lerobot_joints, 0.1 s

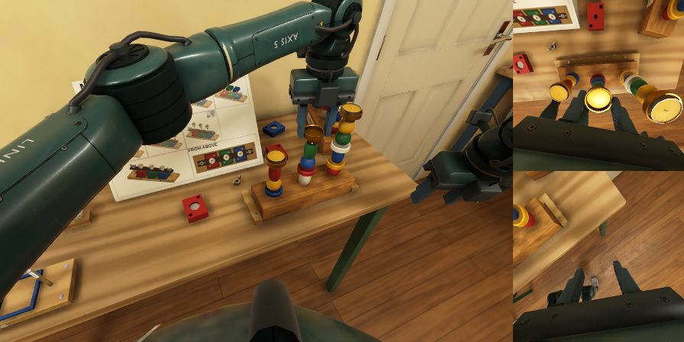R joints 97 75 -99 121 -100 78 47, 425 -322 142, 25 0 -97, 1 -100 0, 53. L joints 96 -13 -83 40 -89 97 61, 535 -94 213, -1 -2 -100, 12 -99 2, 45. Torso joints 421. Base. Camera 111 4 503, 71 4 -70, 5 -100 0
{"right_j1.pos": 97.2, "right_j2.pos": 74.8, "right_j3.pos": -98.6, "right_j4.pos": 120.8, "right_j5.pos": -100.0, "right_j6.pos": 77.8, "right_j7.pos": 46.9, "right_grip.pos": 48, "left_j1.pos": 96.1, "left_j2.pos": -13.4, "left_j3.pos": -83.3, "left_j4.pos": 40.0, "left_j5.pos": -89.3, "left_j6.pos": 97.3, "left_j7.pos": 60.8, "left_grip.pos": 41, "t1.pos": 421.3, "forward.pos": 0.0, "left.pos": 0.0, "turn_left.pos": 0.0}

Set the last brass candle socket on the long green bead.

{"right_j1.pos": 97.2, "right_j2.pos": 74.7, "right_j3.pos": -98.5, "right_j4.pos": 120.8, "right_j5.pos": -100.0, "right_j6.pos": 77.8, "right_j7.pos": 46.9, "right_grip.pos": 48, "left_j1.pos": 96.1, "left_j2.pos": -13.2, "left_j3.pos": -83.5, "left_j4.pos": 40.4, "left_j5.pos": -89.3, "left_j6.pos": 97.1, "left_j7.pos": 35.8, "left_grip.pos": 36, "t1.pos": 421.2, "forward.pos": 0.0, "left.pos": 0.2, "turn_left.pos": 0.0}
